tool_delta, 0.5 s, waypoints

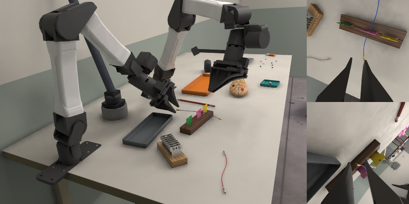R 53 370 867, 80 59 -11, 50 -57 64, 24. L 175 283 809, -30 90 -32, 53 44 72, 20. Camera 409, -3 37 93, 100 7 0

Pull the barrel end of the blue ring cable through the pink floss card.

R479540439493501506500 L500500500500500500500
